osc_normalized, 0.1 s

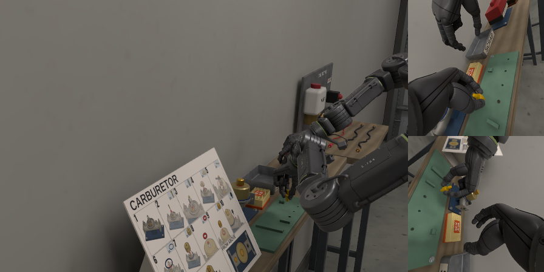R 505 -182 134, 44 -13 -89, 53 84 15, 40, tips 12 14 105, 20 66 106, 6 66 105, -8 34 55, -18 33 50. L 470 -66 73, -1 0 -100, -77 64 0, 8, tips 13 -28 104, 20 -49 105, 5 -48 106, -8 -35 50, -18 -34 46. Base. Camera 95 1419 661, 39 -88 -27, -91 -42 5

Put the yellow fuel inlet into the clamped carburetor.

[0.000, 0.000, 0.000, 0.000, 0.000, 0.000, 0.01, 0.000, 0.000, 0.000, 0.000, 0.000, 0.000, 0.000, 0.000, 0.000, 0.000, 0.000, 0.000, 0.000, 0.000, 0.000, 0.080, 0.070, 0.072, -0.002, 0.000, 0.052, 1.00, 0.000, 0.000, 0.000, 0.000, 0.000, 0.000, 0.000, 0.000, 0.000, 0.000, 0.000, 0.000, 0.000, 0.000, 0.000, 0.000, 0.000, 0.000]
